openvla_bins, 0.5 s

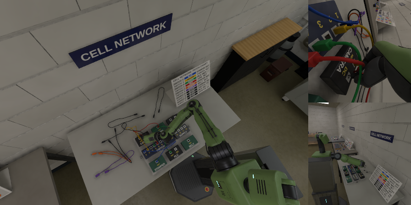R -72 271 1186, -38 -14 91, -84 46 -28, 1, tips 13 36 124, 16 58 126, 7 45 63, -10 43 56. Base. Camera 2116, 2 -42 -91

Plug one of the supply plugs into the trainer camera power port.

125 123 129 123 130 136 0 128 128 128 128 128 128 128 128 128 128 128 128 128 128 128
